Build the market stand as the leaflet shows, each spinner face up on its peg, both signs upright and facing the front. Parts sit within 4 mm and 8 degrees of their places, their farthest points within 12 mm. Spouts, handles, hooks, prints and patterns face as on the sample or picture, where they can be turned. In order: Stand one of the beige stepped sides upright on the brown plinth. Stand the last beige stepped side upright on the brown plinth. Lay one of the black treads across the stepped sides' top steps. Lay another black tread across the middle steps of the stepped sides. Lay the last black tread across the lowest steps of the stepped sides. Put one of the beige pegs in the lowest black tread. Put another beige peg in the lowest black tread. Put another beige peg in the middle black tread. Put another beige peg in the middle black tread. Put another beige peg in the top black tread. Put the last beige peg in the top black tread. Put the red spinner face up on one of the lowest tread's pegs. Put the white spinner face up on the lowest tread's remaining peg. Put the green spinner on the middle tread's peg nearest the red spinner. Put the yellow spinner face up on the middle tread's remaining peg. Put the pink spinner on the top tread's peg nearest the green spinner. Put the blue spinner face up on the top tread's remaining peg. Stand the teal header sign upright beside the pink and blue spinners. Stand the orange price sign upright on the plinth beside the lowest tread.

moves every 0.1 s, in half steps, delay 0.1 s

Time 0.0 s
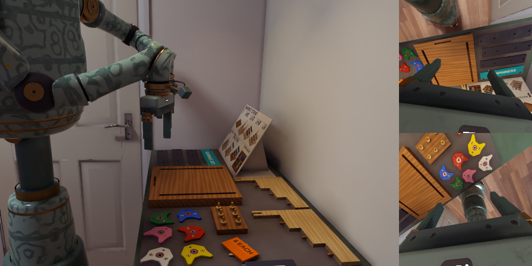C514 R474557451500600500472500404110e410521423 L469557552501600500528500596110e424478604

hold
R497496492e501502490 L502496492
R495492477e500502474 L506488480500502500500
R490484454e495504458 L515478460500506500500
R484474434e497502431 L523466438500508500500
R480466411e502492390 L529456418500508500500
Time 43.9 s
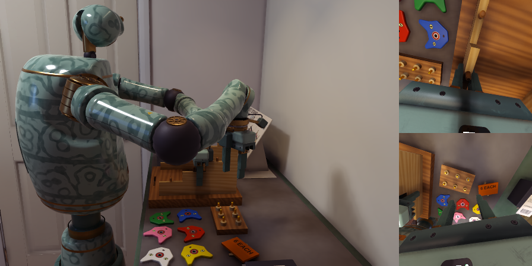C514 R526580455499600500559500420050e491539393 L504606497501600499488501599012e476543564

L498526501
L498524501
L498520501
hold
hold
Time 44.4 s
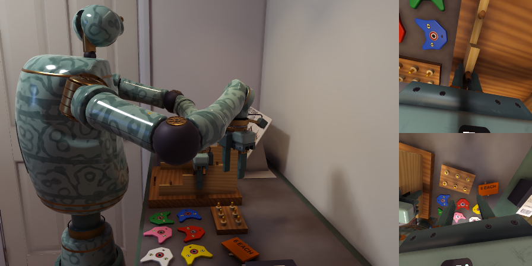C514 R526580455499600500559500420050e491539393 L504609497501600501488499599012e476545563

hold
L498520501
R500500500 L498530501
L498534501
L498534501
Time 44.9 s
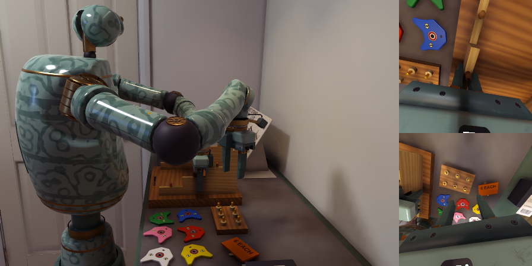C514 R526580455500600500559500420050e491539393 L504610497501600501489500599012e475546563

L498536501
L498534501
L498516501
L498500501
L498496501
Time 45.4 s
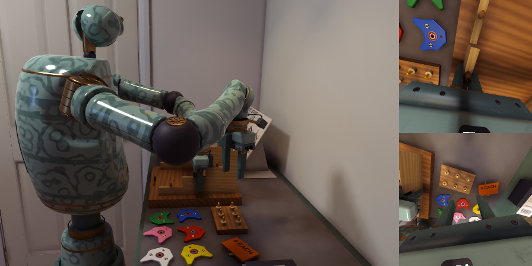C514 R526580455499600500559500420050e491539393 L504610497501600501489499599012e475546563

hold
hold
hold
L498496501500500500528
hold
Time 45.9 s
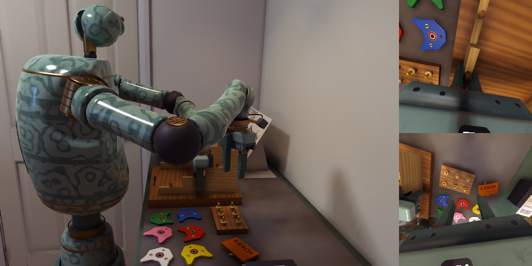C514 R526580455499600500559500420050e491539393 L504610497501600501489500599012e475546563

hold
hold
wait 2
L500484500
L498464501
L498438501
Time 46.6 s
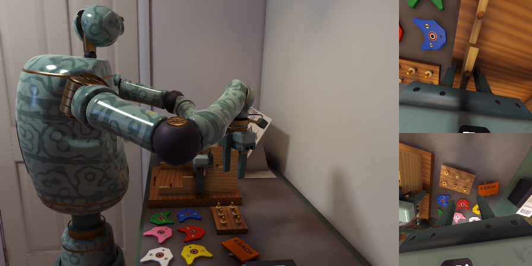C514 R526580455499600500559500420050e491539393 L504609497501600500489500599040e476545563

L498416501
L497398514
L496394531500502500500e501432532
L494418565501504502500e491450565
L491448598501506502500e481470590
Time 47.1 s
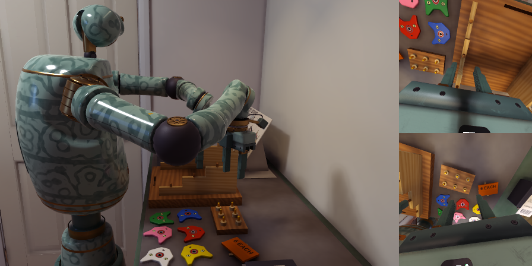C514 R526580455499600500559500420050e491539393 L503586500502600500489500599040e477529568

L489476621501508502500e470488606
L488492631501508502500e458502614
L487500633501508502500e449510610
L487502633501508502500
L487502633501508502500
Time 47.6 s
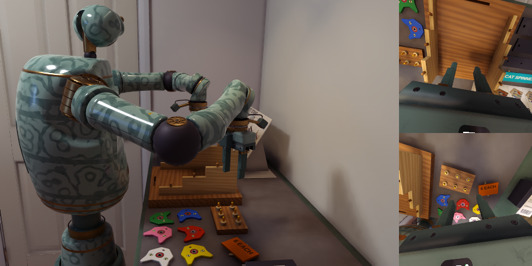C514 R526580455499600500559500420050e491539393 L501579530501600500496500600040e468527595

L487502633501508502500
L488502635501508502500
L488502635501508502500e420518572
L487502633503508501500
L487502633503508501500
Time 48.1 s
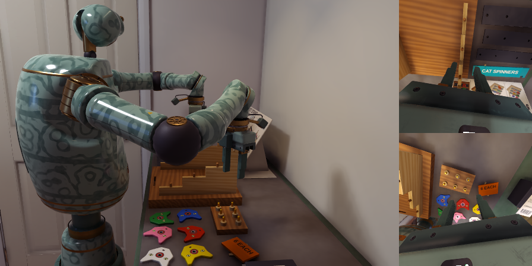C514 R526580455499600500559500420050e491539393 L498579565501600500503500600040e449529619

L487502633501506502500
L487502633500506500500
L489502632502508499500
L489506625503508501500
L490522601501506502500
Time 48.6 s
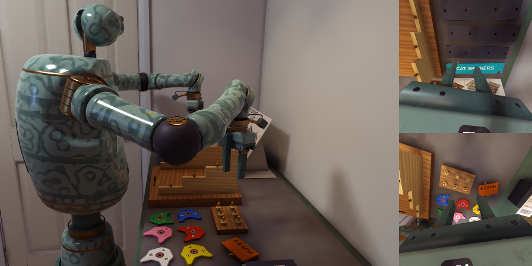C514 R526580455499600500559500420050e491539393 L495579600501600500510500600040e429531630

L493540568
L496544535502502499500
L497536514
L499520503
L500506500
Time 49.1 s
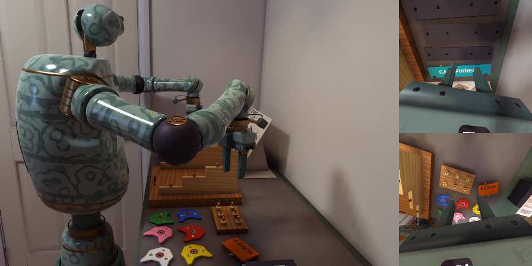C514 R526580455499600500559500420050e491539393 L493588617500600500513500599040e422535632

hold
hold
B496499499
B484497498
B470495497
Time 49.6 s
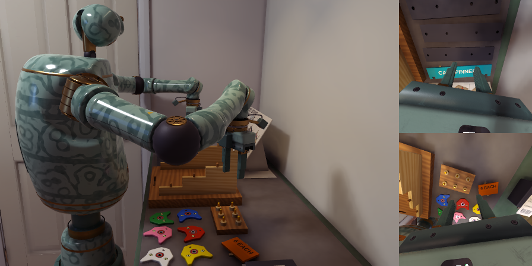C514 R526580454499600500559500419050e491539393 L493589616500600500513500599040e422535632

B463493496
B469494496
L500500500 B484497498
hold
hold
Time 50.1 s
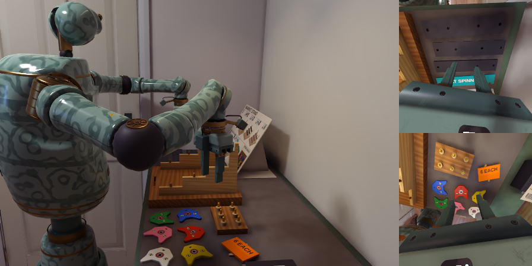C514 R511580446500600500558500419050e476539386 L480588609501600501514499599040e410535626

hold
hold
hold
hold
hold
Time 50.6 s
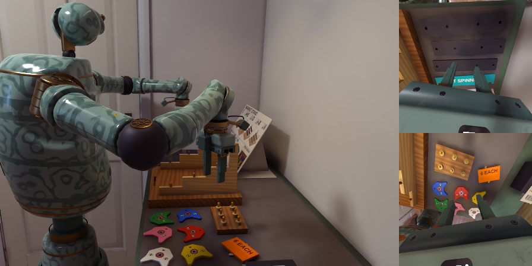C514 R512580447500600500558500419050e477539386 L481588609501600501514499599040e411535626

hold
hold
R503494512500504500490 L502502499500508500529
R509490530500508500500 L507508500500516500500
R518482550500514500500 L510514501500526500500
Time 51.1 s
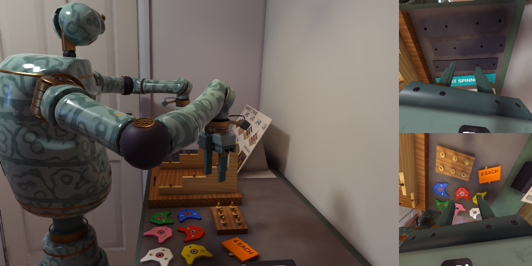C514 R513579449499600500557500418040e477539387 L482589609500600501518499598060e411536626

R522476569500518500500 L513520501500538500500
R529468588500524500500 L519526500500550500500
R535464604500528500500 L522530501500560500500
R537462611501530497500 L524532501500564500500
R536462614501532497500e535470612 L523532502500564500500
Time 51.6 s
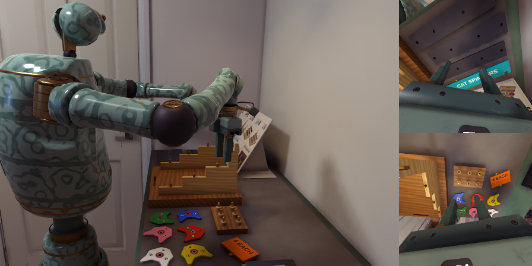C514 R521572471499600499539500408040e488533404 L487595609500600501558500582069e415540624

R537462611501532497500e527470618 L523532499499564498500
R535466608502530499500e517470617 L523532499499564498500
R528484589502524499500 L522532501500564500500
R521508563502518499500 L522530501502562499500
R513530532501510497500 L518532498502552499500
